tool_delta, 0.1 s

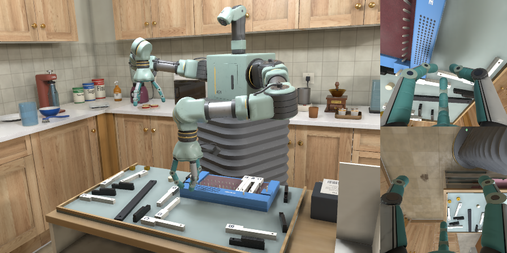R -216 228 1515, 0 100 0, 56 0 -83, 142, tips 0 -82 147, 71 41 147, -71 41 147. L -23 427 984, -2 100 -1, 38 0 -92, 28, tips 0 22 147, 19 -11 147, -18 -11 146. Base. Camera 505, -1 23 97, 100 4 0

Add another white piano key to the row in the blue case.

R500500500500500500500 L458496505499502444501t500500500i500500500m500500500 B500500500
